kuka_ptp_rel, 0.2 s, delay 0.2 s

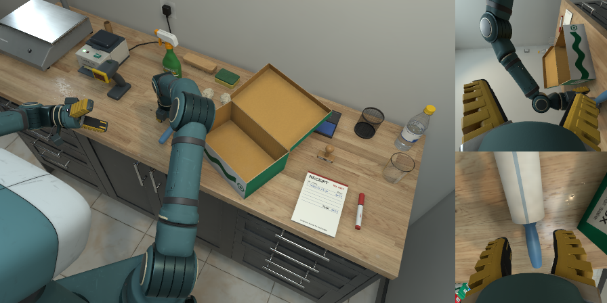R joints 16 52 9 74 -33 56 53, 653 -298 61, 0 0 -100, -71 -71 0, 58. L joints 5 51 21 89 58 73 -49, 545 -88 283, -31 -95 2, 19 -8 -98, 87. Torso joints 178. Camera -177 -213 1045, 53 -21 -82, -31 -95 3

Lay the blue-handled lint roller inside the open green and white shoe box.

R: PTP_REL {A1 -0.13, A2 0.53, A3 -0.50, A4 0.12, A5 -0.39, A6 -0.74, A7 0.36}
R: GRIP(18.4)
L: PTP_REL {A1 0.67, A2 0.24, A3 1.19, A4 -0.20, A5 -1.11, A6 -0.41, A7 -6.97}
